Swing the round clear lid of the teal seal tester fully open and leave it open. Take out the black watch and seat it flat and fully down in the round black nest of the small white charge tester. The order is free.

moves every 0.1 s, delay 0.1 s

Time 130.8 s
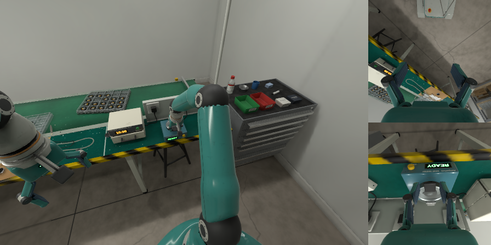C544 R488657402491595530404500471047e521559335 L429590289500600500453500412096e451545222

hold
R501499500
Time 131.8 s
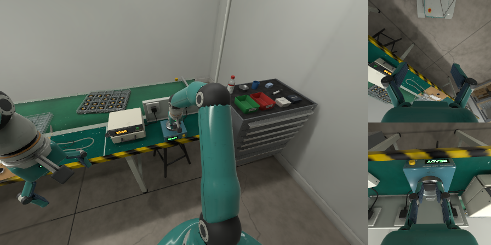C544 R487649403492595529404500472028e522557333 L429590289500600500453500412096e451545222

R494460525503500501500
R492464530503500501500
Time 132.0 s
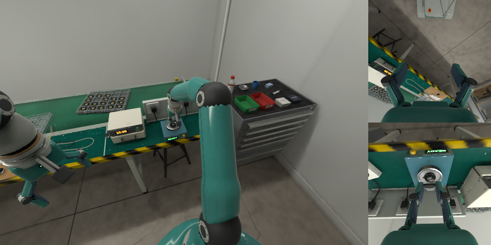C544 R486640407491595530404500471028e522556331 L429590289500600500453500412096e451545222

R491470536503500501500
R490477540503500501500
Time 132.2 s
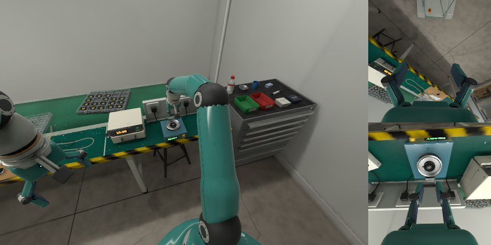C544 R484633414491594532404500471028e520557333 L429590289500600500453500412096e451545222

R489485543503500501500
R489492543503500501500
